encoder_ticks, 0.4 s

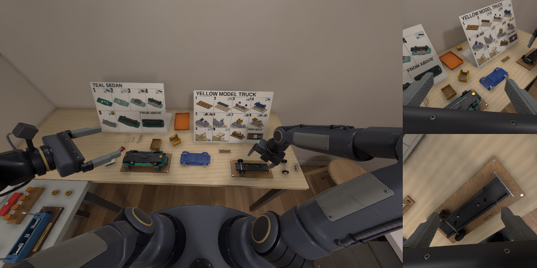R joints 26 17 16 121 -28 39 47, 380 -272 885, 8 11 -99, -60 -78 -13, 94. L joints 51 -27 -7 123 50 82 60, 291 304 1144, 71 -55 -44, -66 -74 -13, 110. Torso joints 489. Base. Camera 47 2 1496, 63 2 -78, 3 -100 0
2347,2242,2230,3422,1725,2489,2586,94,2634,1741,1968,3445,2617,2981,2732,110,489,0,0,2048

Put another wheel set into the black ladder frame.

2397,2232,2269,3416,1573,2513,2321,94,2634,1741,1967,3446,2617,2980,2731,110,489,0,0,2048
